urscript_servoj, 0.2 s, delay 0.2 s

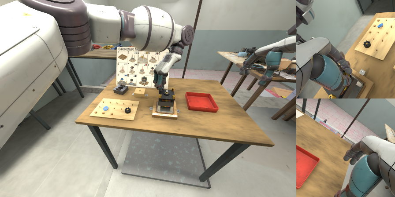R joints -12 105 64 108 83 -71 37, 726 -450 220, -1 0 -100, 100 -5 -1, 90, tips 22 3 153, 34 113 155, 9 113 154. L joints 146 7 -110 70 131 -115 -154, 734 -32 141, -1 0 -100, 83 -55 0, 0, tips 21 -48 153, 34 -70 154, 9 -67 154. Torso joints 277. Base. Head 4 38. Camera 264 5 419, 79 6 -61, 7 -100 0
servoj([-0.2148, 1.8345, 1.1172, 1.8886, 1.4438, -1.2306, 0.6450]) # right
rq_move(63) # right
set_thumb([0.022, 0.003, 0.153]) # right
set_index([0.034, 0.113, 0.155]) # right
set_middle([0.009, 0.113, 0.154]) # right
servoj([2.5514, 0.1262, -1.9282, 1.2161, 2.2813, -2.0077, -2.6938]) # left
rq_move(255) # left
set_thumb([0.021, -0.048, 0.153]) # left
set_index([0.034, -0.070, 0.154]) # left
set_middle([0.009, -0.067, 0.154]) # left
set_torso([0.277])
set_base([0.000, 0.000, 0.0000])
set_head([0.0746, 0.6607])

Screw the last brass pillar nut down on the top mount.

servoj([-0.2150, 1.8352, 1.1172, 1.8890, 1.4435, -1.2305, 0.6459]) # right
rq_move(62) # right
set_index([0.034, 0.114, 0.155]) # right
servoj([2.5529, 0.1241, -1.9304, 1.2190, 2.2757, -2.0087, -2.6918]) # left
rq_move(245) # left
set_thumb([0.021, -0.045, 0.152]) # left
set_index([0.034, -0.073, 0.154]) # left
set_middle([0.008, -0.071, 0.153]) # left
set_base([0.000, 0.000, -0.0005])
